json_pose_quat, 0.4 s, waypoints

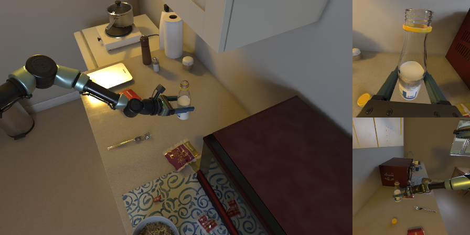R 751 58 136, 93 0 -37, -1 -100 -2, 56. Camera 432 -485 833, 27 56 -78, 89 -45 -1
{"arm": {"position": [0.751, 0.058, 0.136], "rotation": [0.006, -0.828, 0.009, -0.560], "gripper": 0.056}}

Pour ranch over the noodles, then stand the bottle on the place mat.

{"arm": {"position": [0.691, -0.019, 0.161], "rotation": [0.008, -0.820, 0.108, -0.562], "gripper": 0.045}}
